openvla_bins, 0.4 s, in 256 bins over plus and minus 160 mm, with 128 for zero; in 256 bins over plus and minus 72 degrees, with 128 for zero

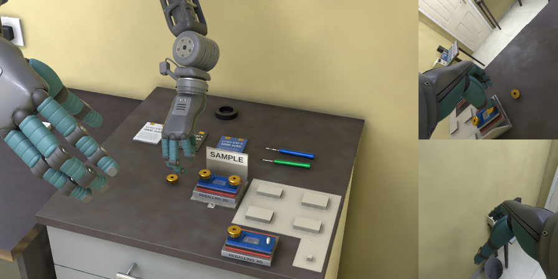R -110 2 573, 69 55 47, 25 43 -87, 96, tips 15 -12 123, 21 106 124, 4 106 125, -13 107 122. L -50 44 1193, 17 86 49, 42 -51 75, 34, tips 15 -22 124, 24 -71 125, 6 -71 126, -10 -40 66. Base. Camera 1547, -1 -85 -53

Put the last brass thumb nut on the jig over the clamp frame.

128 128 128 128 128 128 255 128 128 128 128 128 128 128 128 128 128 128 128 119 132 153 130 103 129 90 128 128 128 128 128 128 128 128 128 128 128 128 128 128 128
